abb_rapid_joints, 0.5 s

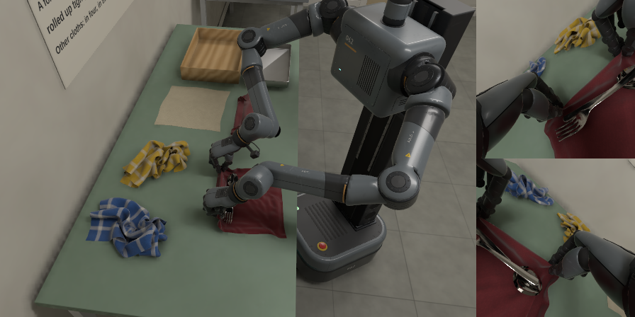R joints 62 37 -89 101 25 -84 114, 581 -46 36, 7 -2 -100, 91 -40 7, 0, tips 16 39 125, 24 52 125, 6 51 125, -14 43 56. L joints 47 48 -64 90 47 -39 26, 658 113 36, 7 -4 -100, -83 55 -8, 0, tips 16 -38 124, 24 -50 125, 6 -50 125, -14 -42 56. Torso joints 666. Base. Camera 857 720 963, -28 -62 -73, -92 40 1
T_ROB_R: MoveAbsJ [61.9,37.3,-88.6,100.7,25.1,-83.5,113.9], vmax, fine, tool0;
T_ROB_R: g_MoveTo 0.0;
T_ROB_R: Set_thumb [16.1,38.7,124.6];
T_ROB_R: Set_index [23.9,52.1,125.4];
T_ROB_R: Set_middle [5.6,51.4,124.6];
T_ROB_R: Set_ring [-13.6,42.8,56.2];
T_ROB_L: MoveAbsJ [46.6,47.9,-63.5,90.5,47.4,-38.7,26.1], vmax, fine, tool0;
T_ROB_L: g_MoveTo 0.0;
T_ROB_L: Set_thumb [15.7,-38.3,124.5];
T_ROB_L: Set_index [23.8,-50.4,124.9];
T_ROB_L: Set_middle [5.6,-49.9,125.4];
T_ROB_L: Set_ring [-13.5,-42.4,56.4];
Set_torso [665.7];
Set_base [0.0,0.0,0.0];

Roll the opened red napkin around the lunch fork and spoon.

T_ROB_R: MoveAbsJ [62.0,37.3,-89.9,103.4,20.9,-87.4,116.4], vmax, fine, tool0;
T_ROB_R: g_MoveTo 0.1;
T_ROB_R: Set_thumb [20.0,64.2,114.6];
T_ROB_R: Set_index [22.9,38.2,120.4];
T_ROB_R: Set_middle [5.6,41.9,119.4];
T_ROB_R: Set_ring [-13.6,42.9,56.1];
T_ROB_L: MoveAbsJ [43.2,50.4,-61.2,94.6,42.8,-35.8,28.6], vmax, fine, tool0;
T_ROB_L: Set_thumb [19.4,-62.8,114.9];
T_ROB_L: Set_index [22.7,-36.3,118.9];
T_ROB_L: Set_middle [5.6,-38.3,118.7];
T_ROB_L: Set_ring [-13.4,-42.5,56.3];
